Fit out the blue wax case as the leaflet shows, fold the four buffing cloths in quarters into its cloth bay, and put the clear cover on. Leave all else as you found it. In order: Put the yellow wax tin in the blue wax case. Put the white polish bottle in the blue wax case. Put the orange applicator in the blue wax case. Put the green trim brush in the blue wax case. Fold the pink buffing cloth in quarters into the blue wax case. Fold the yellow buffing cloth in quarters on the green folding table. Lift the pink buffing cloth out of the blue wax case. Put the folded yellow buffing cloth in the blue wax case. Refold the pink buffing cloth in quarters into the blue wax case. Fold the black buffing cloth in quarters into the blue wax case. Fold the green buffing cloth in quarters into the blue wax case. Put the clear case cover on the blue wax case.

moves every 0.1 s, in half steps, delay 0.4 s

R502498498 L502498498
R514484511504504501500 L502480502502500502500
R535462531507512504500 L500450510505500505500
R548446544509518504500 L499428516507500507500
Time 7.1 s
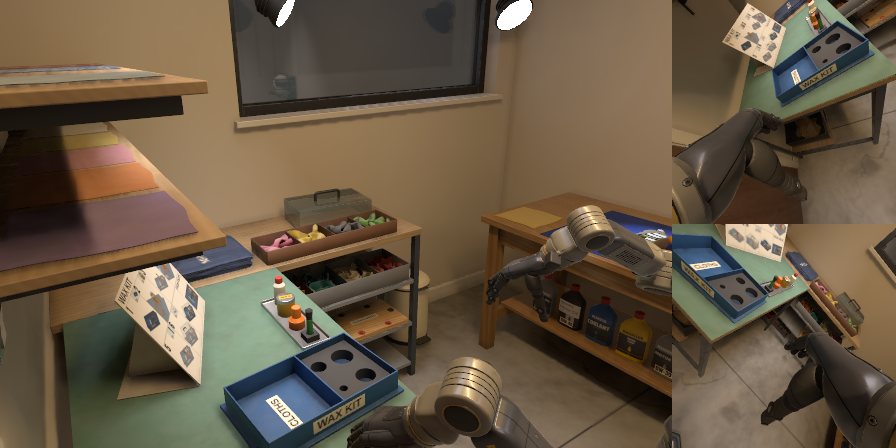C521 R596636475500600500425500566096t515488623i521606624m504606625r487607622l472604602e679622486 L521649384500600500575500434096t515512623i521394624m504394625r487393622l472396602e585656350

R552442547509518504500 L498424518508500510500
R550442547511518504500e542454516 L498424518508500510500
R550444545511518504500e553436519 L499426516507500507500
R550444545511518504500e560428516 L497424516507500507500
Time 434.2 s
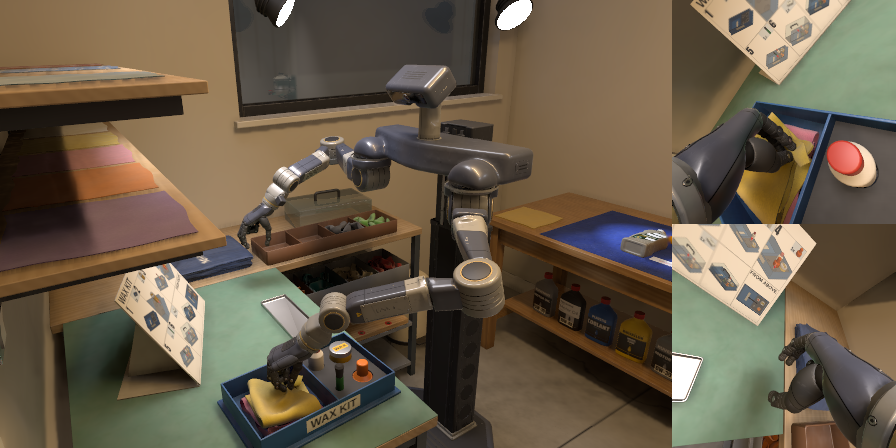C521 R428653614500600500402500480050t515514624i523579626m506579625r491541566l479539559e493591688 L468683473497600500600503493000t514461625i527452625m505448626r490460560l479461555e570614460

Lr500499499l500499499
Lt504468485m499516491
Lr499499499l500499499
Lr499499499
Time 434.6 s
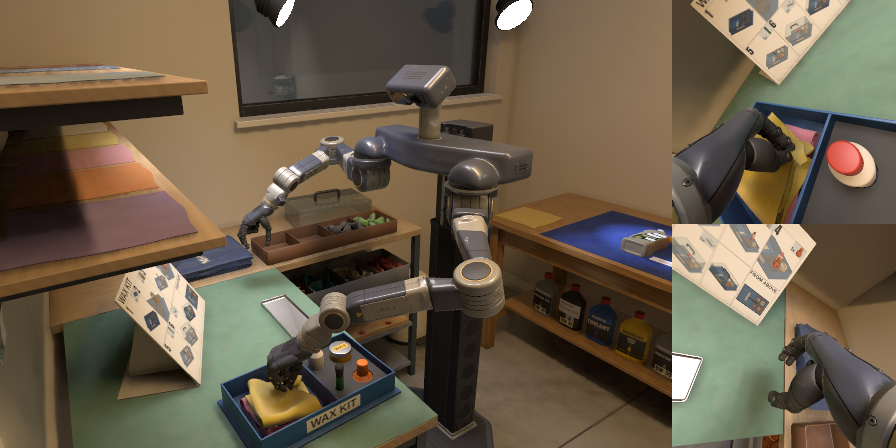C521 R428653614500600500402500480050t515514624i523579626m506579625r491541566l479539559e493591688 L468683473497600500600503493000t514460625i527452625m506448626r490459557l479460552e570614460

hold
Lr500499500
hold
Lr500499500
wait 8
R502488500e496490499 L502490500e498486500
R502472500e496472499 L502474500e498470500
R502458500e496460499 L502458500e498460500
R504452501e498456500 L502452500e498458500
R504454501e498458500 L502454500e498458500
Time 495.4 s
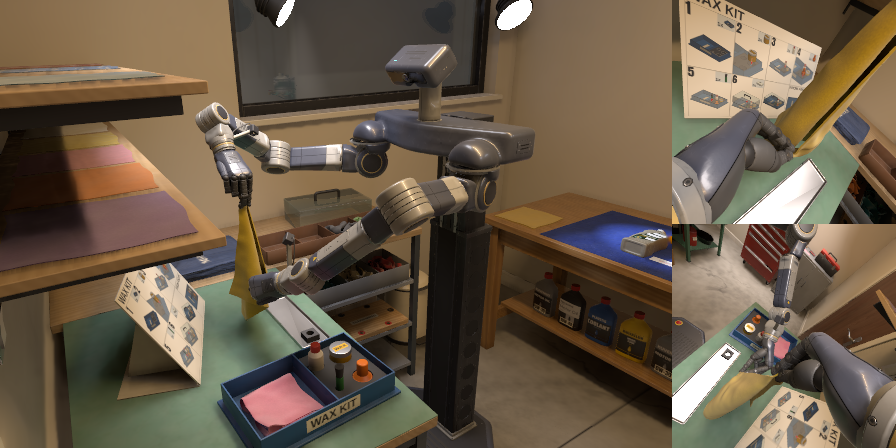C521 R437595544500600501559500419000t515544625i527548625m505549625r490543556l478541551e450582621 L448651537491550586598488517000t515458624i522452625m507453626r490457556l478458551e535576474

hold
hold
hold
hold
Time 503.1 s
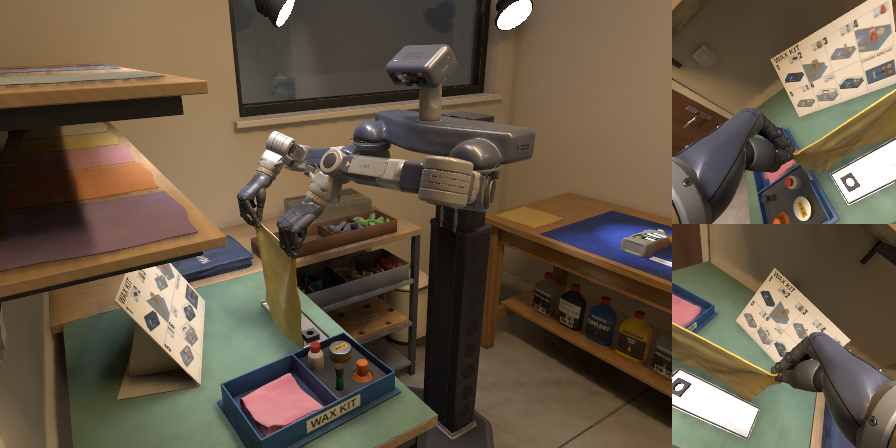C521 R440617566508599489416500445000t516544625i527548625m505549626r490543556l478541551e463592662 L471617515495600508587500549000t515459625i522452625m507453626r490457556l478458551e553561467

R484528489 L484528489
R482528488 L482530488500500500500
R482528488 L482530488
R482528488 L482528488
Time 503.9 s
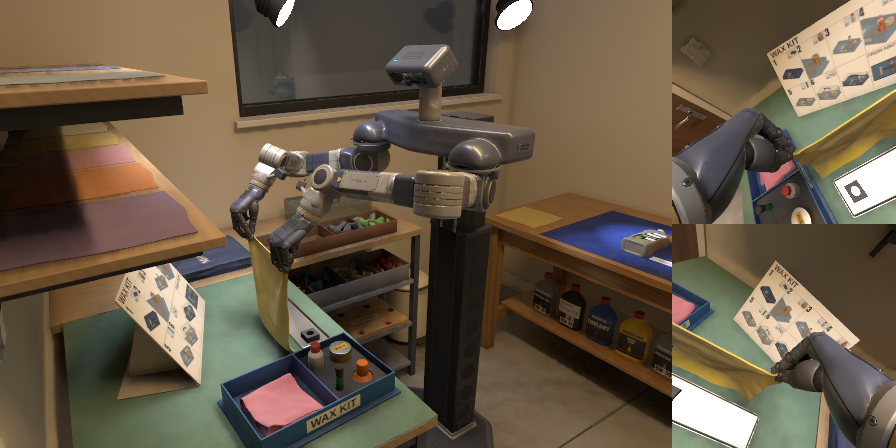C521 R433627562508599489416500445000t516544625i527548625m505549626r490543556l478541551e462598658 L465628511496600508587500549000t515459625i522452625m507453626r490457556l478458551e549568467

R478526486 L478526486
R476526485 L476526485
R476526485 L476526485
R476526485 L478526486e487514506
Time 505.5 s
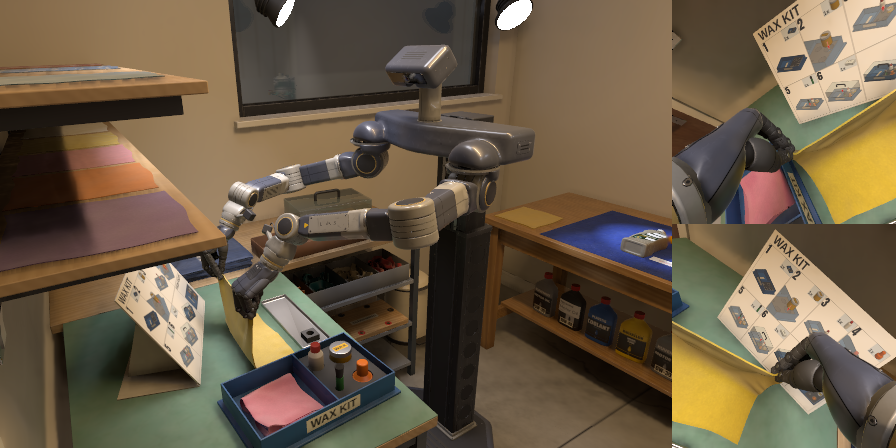C521 R411651550508599489416500445000t516544625i527548625m505549626r490543556l478541551e457607644 L443652498496600508587500549000t515459625i522452625m507453626r490457556l478458551e538584471

R489512494 L489512494
R496504497
L502500498
hold
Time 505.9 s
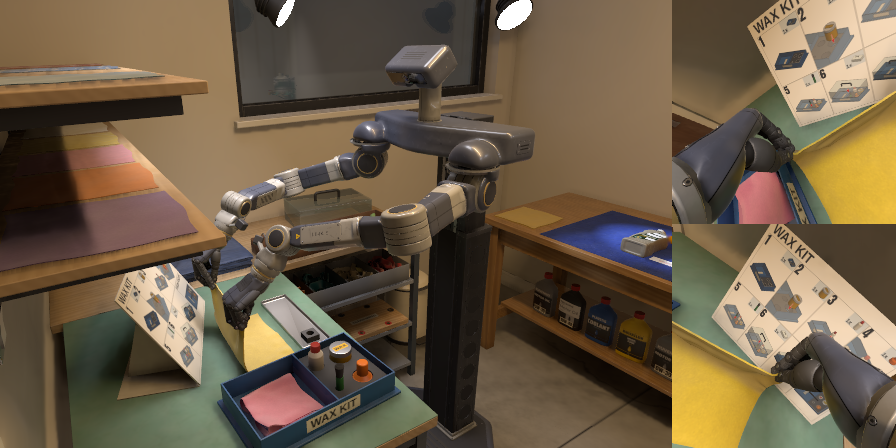C521 R406657547508599489416500445000t516544625i527548625m505549626r490543556l478541551e457609640 L438658495496600508587500549000t515459625i522452625m507453626r490457556l478458551e535588473

hold
hold
hold
hold
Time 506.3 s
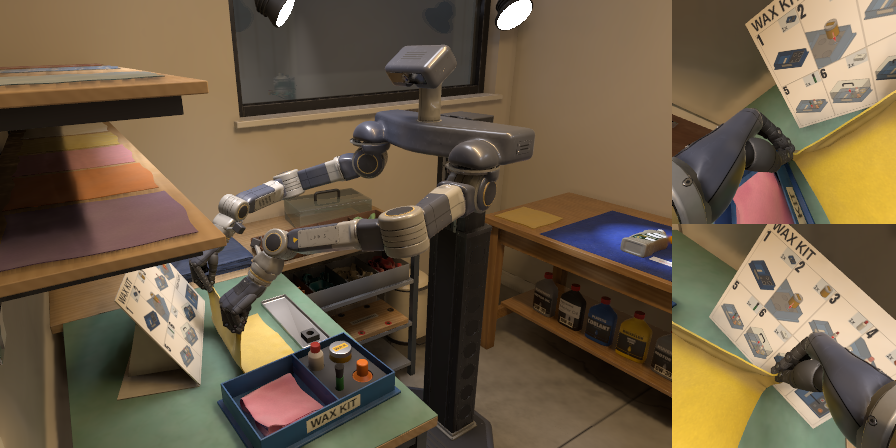C521 R406658546508599488416500445000t516544625i527548625m505549626r490543556l478541551e457610639 L437658495496600508587500549000t515459625i522452625m507453626r490457556l478458551e535589474

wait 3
R507502504500500502500 L509500504
R515506507497500504500 L516504509497500504500
R522508511497500505500 L524506513497500505500e507496493
R528508514496500507500e513512525 L529508516497500505500
R530512514495500507500e515514525 L533510517497500505500
R527514516495500505500 L533512517497500505500
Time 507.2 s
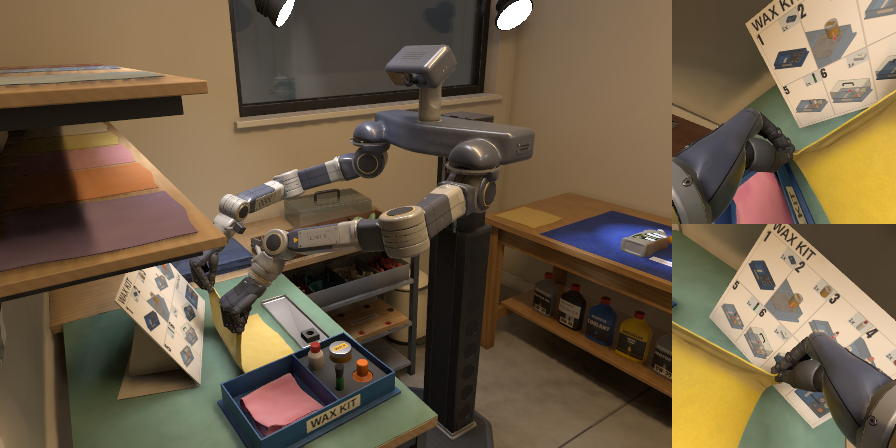C521 R407659547507599488416499445000t516544625i527548625m505549626r490543556l478541551e457611641 L439659495495600507587501549000t515459625i522452625m507453626r490457556l478458551e536589473

R527516516497500505500 L531514516497500505500
R527514516496500507500 L529514516497500505500
R528516514496500507500 L529516516495500507500
R526516513497500505500 L530516514495500507500
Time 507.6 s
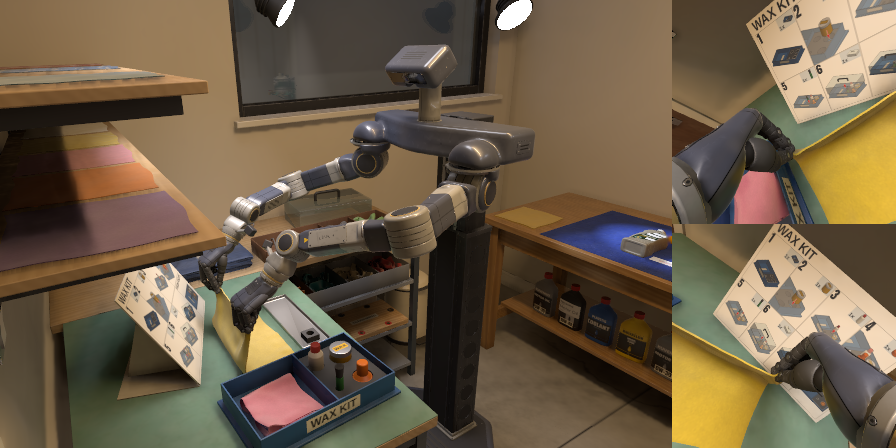C521 R412661550502599484417493445000t516544625i527548625m505549626r490543556l478541551e461614647 L445661499490599505587506549000t515459625i522452625m507453626r490457556l478458551e539589471

R524518513497500505500 L528518514497500505500
R524520511497500505500 L526520513497500505500e506518499
R522520511497500505500 L526522513497500505500e506516499
R520522510497500505500 L526524513497500505500
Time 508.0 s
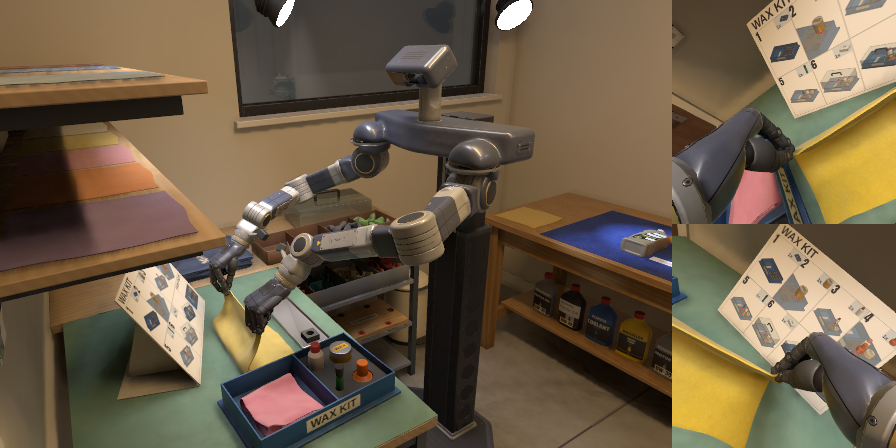C521 R417664553497598482417488445000t516544625i527548625m505549626r490543556l478541551e466620652 L450664502486599502586511549000t515459625i522452625m507453626r490457556l478458551e542592469

R520524510497500505500 L524524513497500505500
R520526510497500505500 L522524511497500505500
R520526510497500504500 L522526511497500505500
R517526507497500504500 L522528511497500504500
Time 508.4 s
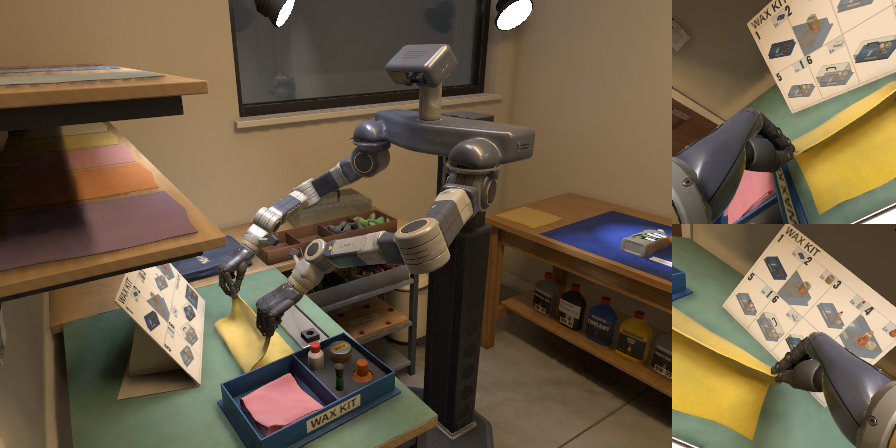C521 R421669555493598480418483446000t516544625i527548625m505549626r490543556l478541551e473625655 L455669504482598500586516549000t515459625i522452625m507453626r490457556l478458551e544597468

R515528507497500504500e522520504 L518528510497500504500e501520504
R515530509497500504500e522518504 L515528507497500504500
R513528507499500504500e524520503 L515530507497500504500
R511528506e523520498 L513530507497500504500
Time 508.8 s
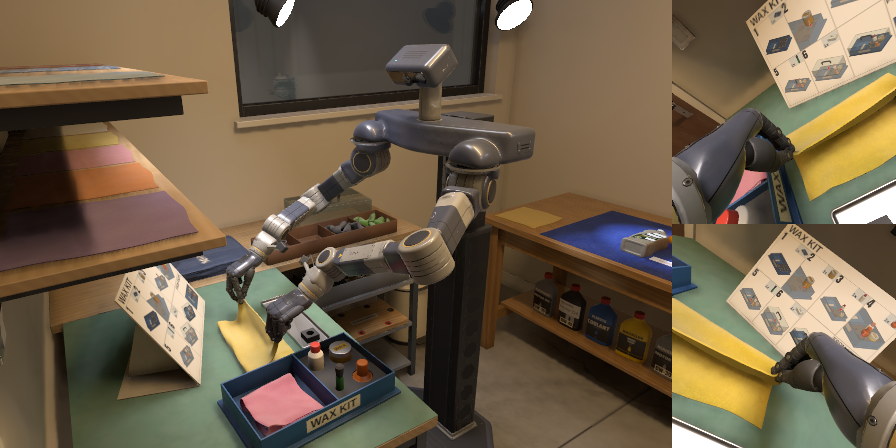C521 R425675557490597478419479446000t516544625i527548625m505549626r490543556l478541551e480631657 L459674507478597497585521548000t515459625i522452625m507453626r490457556l478458551e546603469

R511528504500500502500e521516498 L511532506
R509528504e517514497 L509532504
R505522503e511510498 L508526502
R504516503e507508497 L506516501
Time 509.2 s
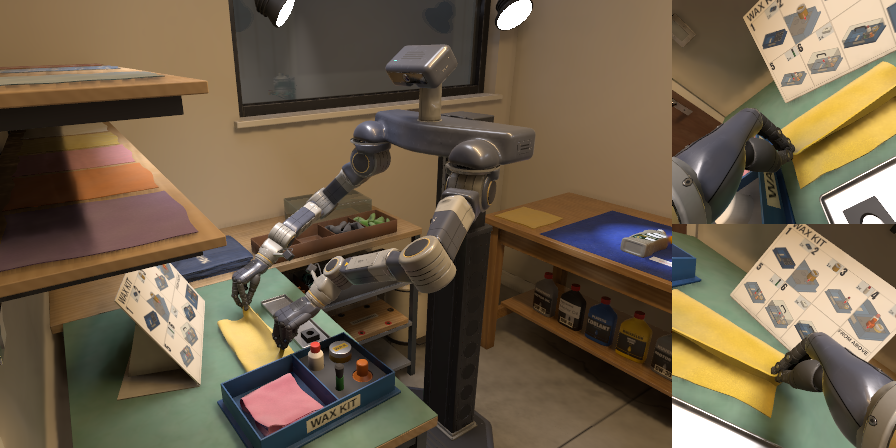C521 R427681558487596476419476446000t516544625i527548625m505549626r490543556l478541551e485635658 L462681508476597496584524548000t515459625i522452625m507453626r490457556l478458551e546608470

Re502504498 L502506500
R504502501
hold
hold
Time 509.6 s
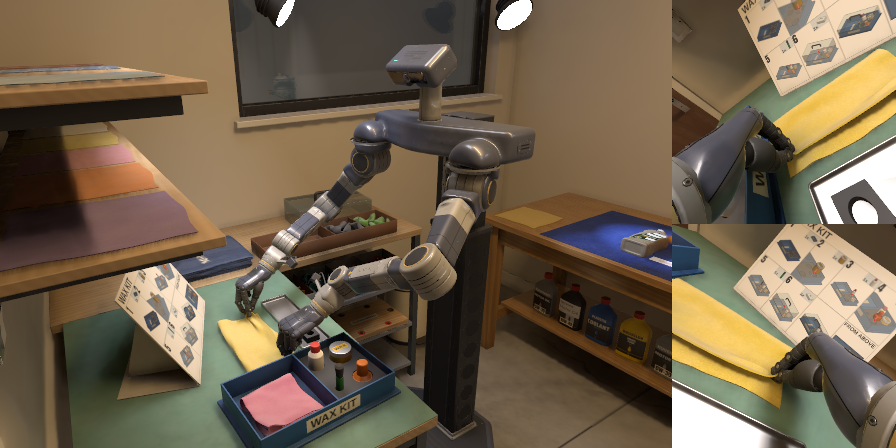C521 R429687559487596476419476446000t516544625i527548625m505549626r490543556l478541551e488638658 L464687509475597495585524548000t515459625i522452625m507453626r490457556l478458551e547611471

hold
hold
hold
hold
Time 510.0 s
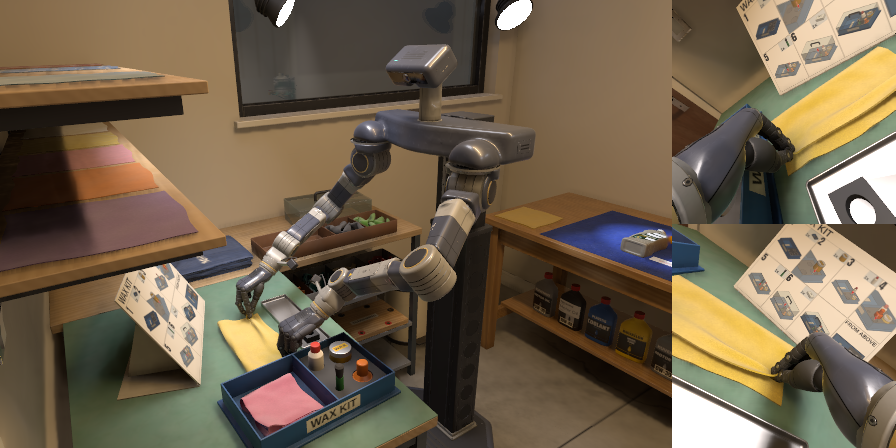C521 R429687559487596476419476446000t516544625i527548625m505549625r490543556l478541551e488638658 L464688509475597495584524548000t515459625i522452625m507453626r490457556l478458551e547611471

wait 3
R504500501 L508498502
R508500502 L511498504
R510500502 L511498506
R509498504 L511498506
R509498506 L511500506
R507500504 L511500506
R506500501
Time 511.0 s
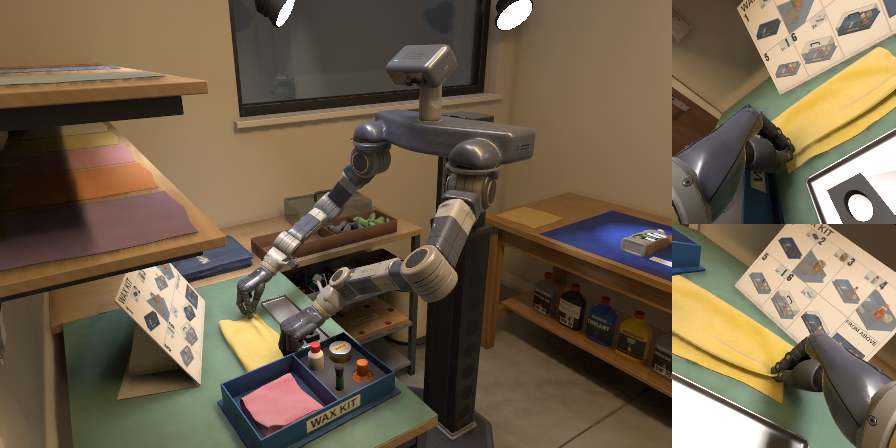C521 R430687560487596476419476446000t516544625i527548625m505549626r490543556l478541551e489638658 L465687510475597495584524548000t515459625i522452625m507453626r490457556l478458551e547612471

L504498501
hold
hold
R502496500i493487494 L502498500t503476490m497511493
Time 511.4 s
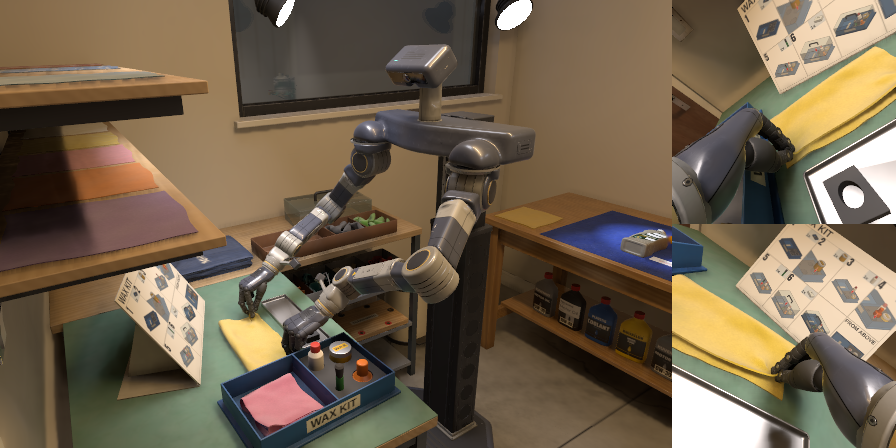C521 R431688560487596476419476446000t516544625i527548625m505549626r490543556l478541551e490639659 L467687511475597495584524548000t515459625i522452625m507453626r490457556l478458551e548612471

R502494500t502519492i495493497m501495495r500499502l500500501 L502496500t502484494i499505498m498505496r500501502l500501501
R502494500t500498499i499505500m501507499r500499504l500499503 L502494500t501500498i501493501m499492499r500502506l501501503
R502494502t500483500i502509499m501515500r501497507l501498507 L502494500t500512500i501485501m500483501r500503507l501502507
Rt499484499i500514500m500516500r500498508 L502494500t501514500i501483501m500484500r500501507l501501504
R502496500t499484499i499513499m500513501 Lt499516501i500484500m500485500l500501502
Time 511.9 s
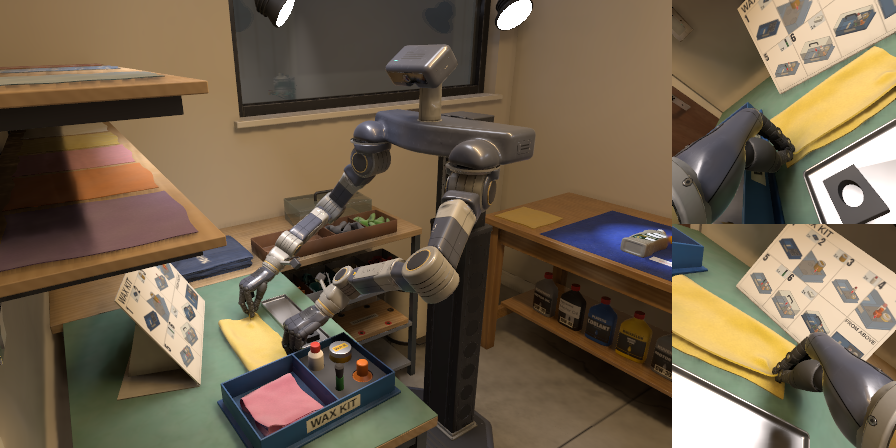C521 R431687560487596476419476446000t514544625i521551626m505549625r490543556l478541551e490639659 L467687511475597495584524548000t515459625i523452625m507453626r490458556l478458551e548612471

Rt500494499i500507500m500504500r500500502l500500502 Lt500506500i500490498m499491499r500499503l500500502
Rt500499500r500500501 Lt500501500i500499499m500498500r500500502
Ri500499500 Li500503500m500502500
Ll500500501
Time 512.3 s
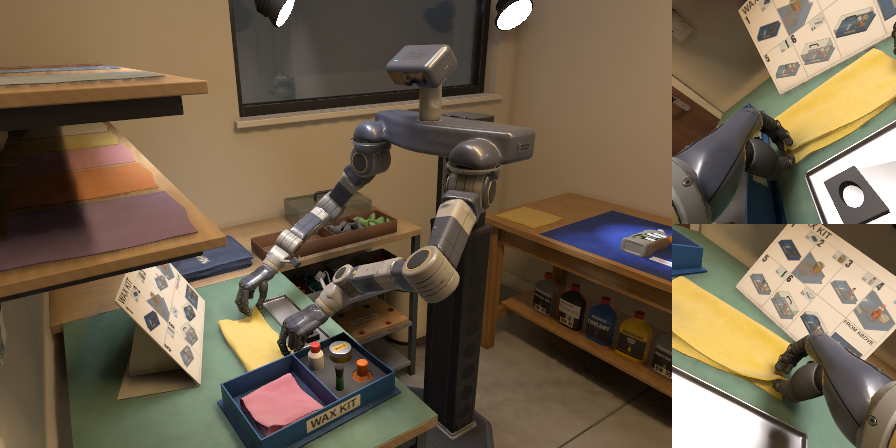C521 R431686560487596476419476446024t515528624i523566625m506567625r490540565l479539558e490638660 L467686511475597495584524548025t515473624i524433626m506434625r490460564l478460556e548612470

Lt500499500
Li500501500
R502498502 L504498501
R498494510 L507492495l501501501
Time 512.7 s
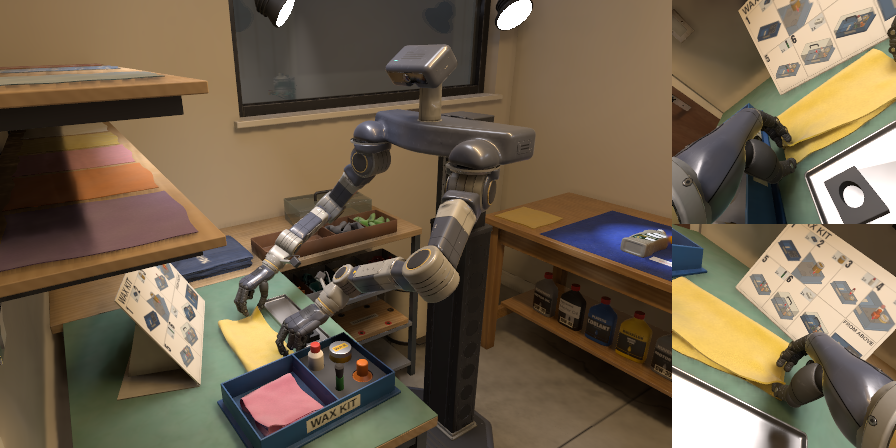C521 R431686560487596476419476446023t515528624i523566625m506566625r490540566l478539559e490638660 L467686511475597495584524548023t515472624i524434625m506434625r490460566l478460559e548612470

R497490518 L512486492
R495484527 L514478489
R494476531e492470529 L516472489e511478486
R494468529e490466529 L512466490e509472487
R497464526e491466525 L507462493e506474489
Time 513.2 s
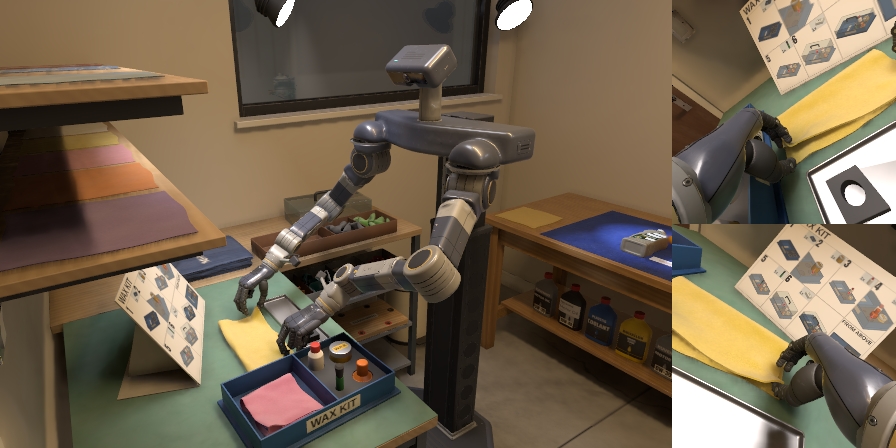C521 R430685562487596476419476446023t515528624i523566625m506566625r490540566l478539559e490637661 L468685510475597495584524548023t515472624i524434625m506434625r490460566l479461560e549611469

R498460522e491468523 L505462495e504476491
R500458520498502500500e491470523 L503462495e502474490
R504458519497504495500e494470521 L502462492500498500500i500501500e502474492
R508460520496504491500e496470522 L502464490500494498500
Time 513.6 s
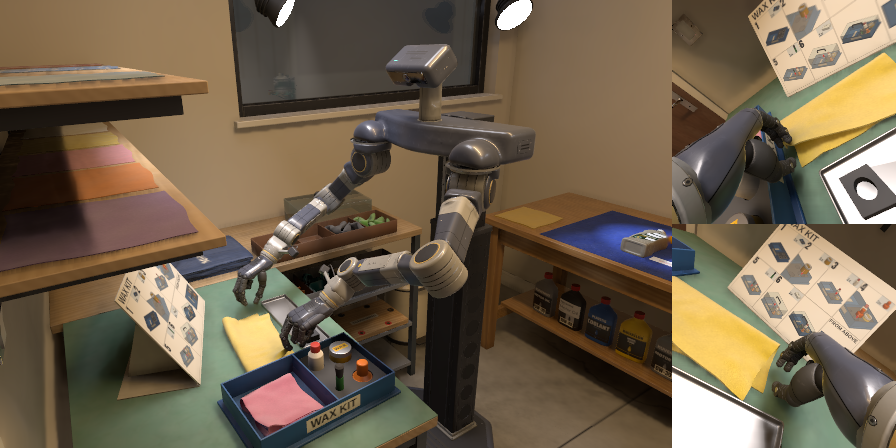C521 R429679569487596476419475446023t515528624i523566625m506566625r490540566l478539559e489630667 L470678508475597495585524548023t515472624i524434625m506434625r490460566l479461560e552606466

R510462520492506488500e500470522 L500464488503490495500
R512462521490508488500e504472521 L501466486504488493500
R514460521491510486500 L498466479504486491500
R514460523491510484500 L498468477504486491500
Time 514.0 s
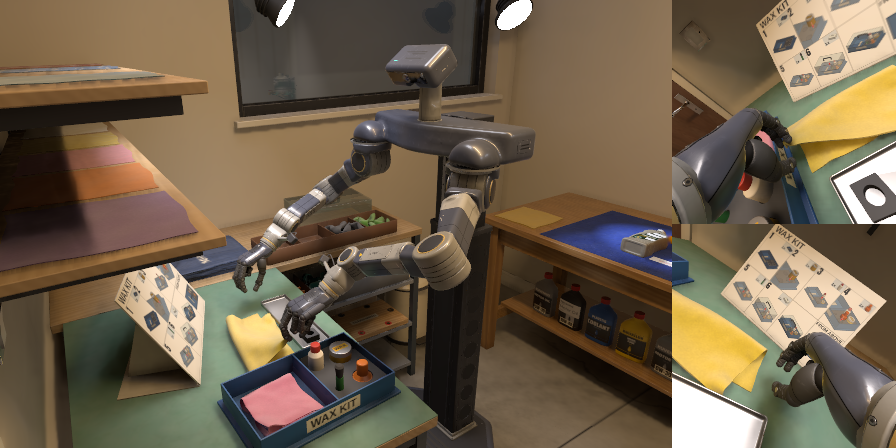C521 R429670573489596474417477449023t515528624i523566625m506566625r490540566l478539559e488624672 L470670506476597495584524550022t515472624i524435626m506434625r490460566l479461560e552600465

R512460521491508486500 L500468478504486491500
R514462521493508486500 L500466480504484491500
R514462521491508486500 L500468480504484491500e489472502
R512462521491510486500 L500468480504486491500
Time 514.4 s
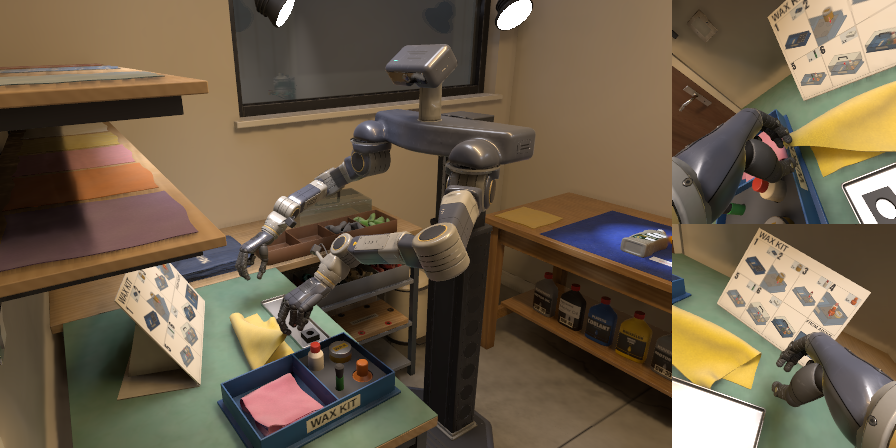C521 R432662577498595468412483456023t515528624i523566625m506566625r490540566l478539559e490618678 L470663502483598496580517558022t515472624i524435626m506434625r490460566l479461560e551595464

R514464521491508486500 L498468477504486491500
R514464521491508486500 L498468477504484491500
R514462521491508486500e513470517 L500468478502484490500
R514464521493508486500e511470514 L502470482504486491500
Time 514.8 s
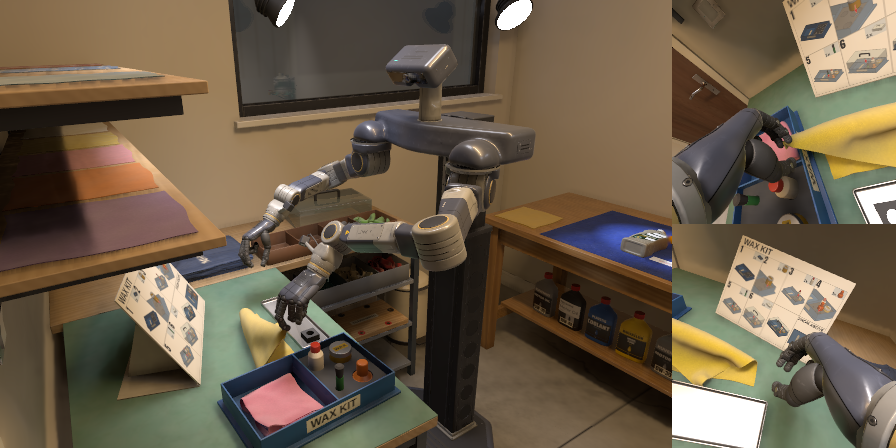C521 R435653582506592460407490464023t515528624i523566625m506566625r490540566l478539559e493612682 L470655498491600498573508568022t515472624i524435626m506434625r490460566l479461560e550590464

R511470516494508489500e510480510 L501474484504488493500
R508478510495504493500 L500482488501492496500
R505488505497502495500 L502490492500496498500
Li500499500
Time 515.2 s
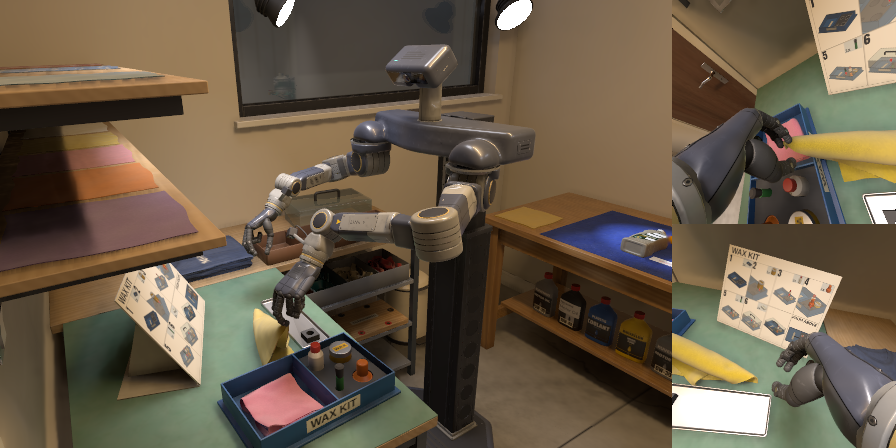C521 R438645587512588454405498470023t515528624i523566625m506566625r490540566l478539559e497606686 L469649493498600500565501576022t515472624i524435625m506434625r490460566l479461560e549586464

hold
hold
hold
hold
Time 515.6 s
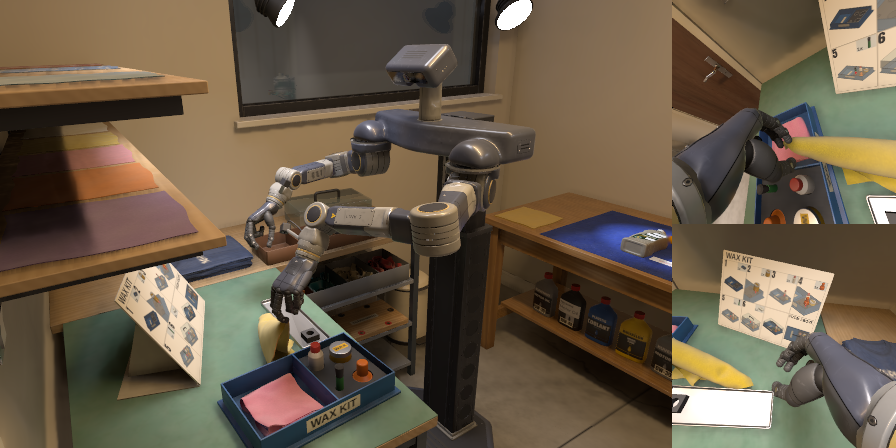C521 R438643588514587452404500472023t515528624i523566625m506566625r490540566l478539559e498605687 L469647492500600501562500578022t515472624i524435625m506434625r490460566l479461560e548584465

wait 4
L499500504t500495500i500505500m500504500
L499500506
L498498508i500506500m500504500
L498498508t500496500i500506500m500504500
L496498507t500496500i500506500m500504500
L496498507t500496500i500506500m500504500
